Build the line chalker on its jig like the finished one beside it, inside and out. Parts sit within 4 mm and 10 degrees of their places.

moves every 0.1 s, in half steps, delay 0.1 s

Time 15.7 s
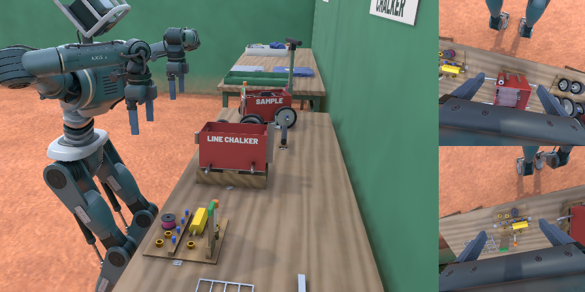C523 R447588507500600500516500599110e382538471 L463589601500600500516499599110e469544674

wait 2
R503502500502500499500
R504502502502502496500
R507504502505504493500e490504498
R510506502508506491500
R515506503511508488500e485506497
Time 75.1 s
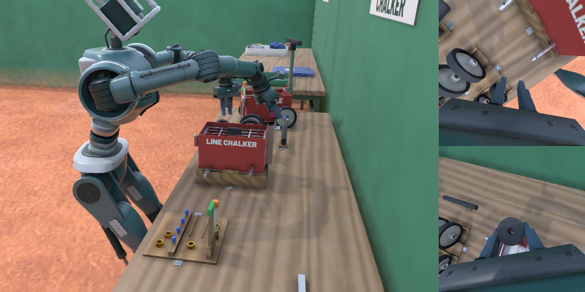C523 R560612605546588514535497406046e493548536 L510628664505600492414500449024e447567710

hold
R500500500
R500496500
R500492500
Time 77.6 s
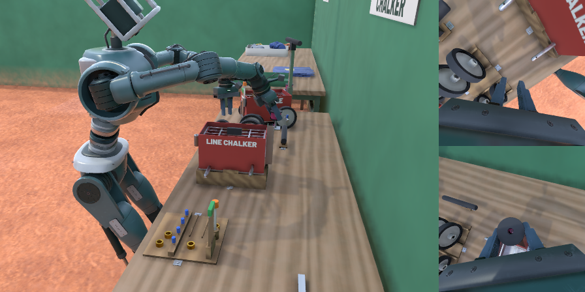C523 R560613605546588515535497406046e494549536 L510628664505600492414500449024e447567710

R500506500
R500514500
R500526500
R500530500
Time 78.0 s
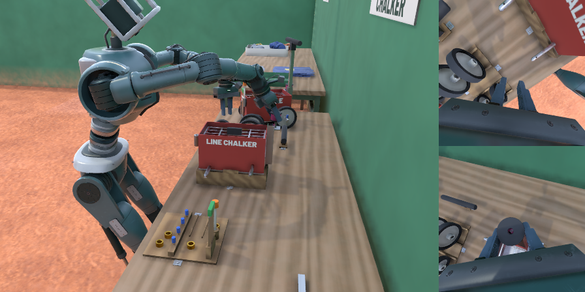C523 R560615605546588515535497406046e494550536 L510628664505600492414500449024e447567710

R499532498
R500528497
R500520497
R502512499
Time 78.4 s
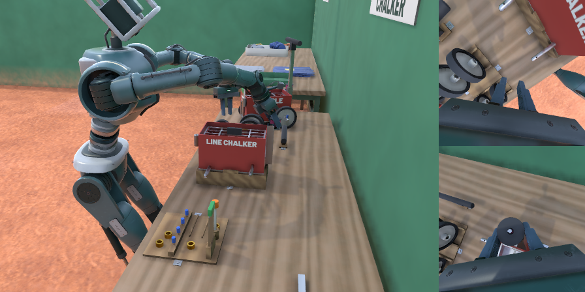C523 R560621605546587515535497406046e494553536 L510628664505600492414500449024e447567710

hold
hold
hold
R500500497500500500516
hold
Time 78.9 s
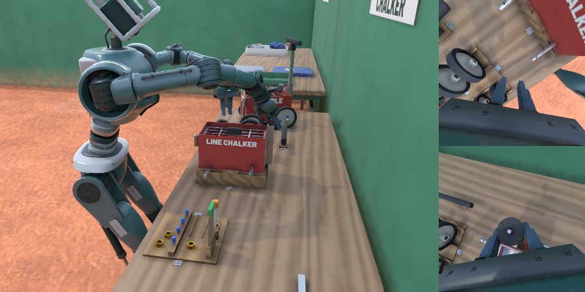C523 R560622605546587515535497406046e494554537 L510628664505600492414500449024e447567710

hold
hold
hold
hold
hold
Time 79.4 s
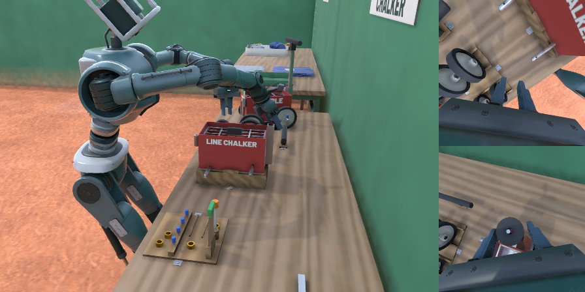C523 R560622604546587515535497406062e494554536 L510628664505600492414500449024e447567710

R497496500
R494490500
R489478496
R482466494
R472450492
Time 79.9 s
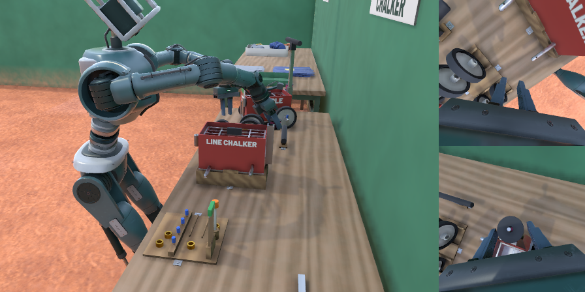C523 R558620604546587515535497406062e494552535 L510628664505600492414500449024e447567710

R467440491
R464428491
R461422494500500500500
R459414495
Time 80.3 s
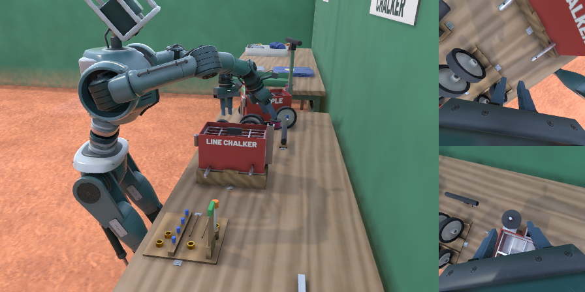C523 R552608602547587515535497406062e493543530 L510628664505600492414500449024e447567710

R458412496
R462420498e477448488
R469432500
R479450500
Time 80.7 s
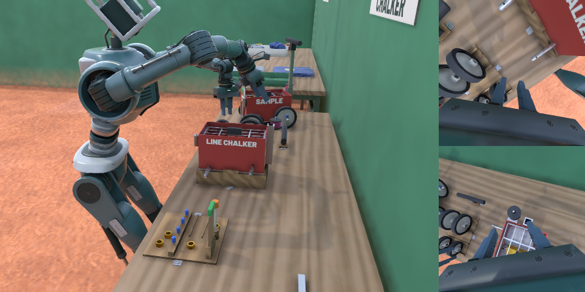C523 R543589602547587515535497406062e487529525 L510628664505600492414500449024e447567710

R486468499
R492484499
hold
hold
